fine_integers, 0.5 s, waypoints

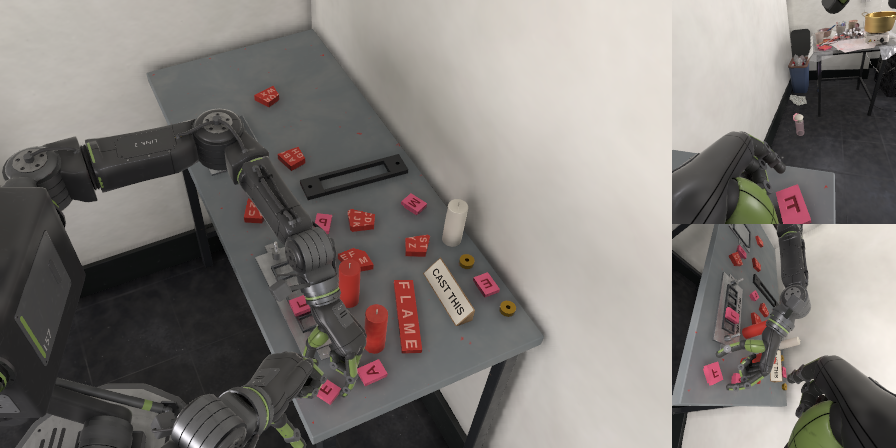R 511 -174 216, 50 5 -87, 14 98 14, 72, tips 15 -12 123, 16 105 124, 6 44 75, -10 40 66, -21 39 60. L 537 -53 53, -26 -38 -89, -83 56 0, 39, tips 15 -10 124, 15 -84 125, 6 -43 74, -10 -40 66, -21 -39 59. Base. Camera 551 -611 1116, 0 65 -76, 100 0 0
51058,-17400,21620,2349,26129,1326,7199,1510,-1230,12299,1553,10549,12381,590,4391,7466,-994,4016,6647,-2107,3918,6008,53681,-5281,5264,12617,-23913,3025,3886,1518,-968,12441,1492,-8379,12549,604,-4328,7409,-986,-4005,6637,-2107,-3898,5926,0,0,0

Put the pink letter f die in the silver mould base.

51040,-17370,21663,2343,26124,1317,7093,1492,-1200,12307,1571,10563,12422,591,4389,7456,-997,4044,6640,-2143,3930,6028,53674,-5143,1954,12442,-23998,2992,3923,1531,-940,12441,1497,-8424,12548,605,-4329,7420,-989,-4005,6633,-2162,-3906,5891,0,0,0
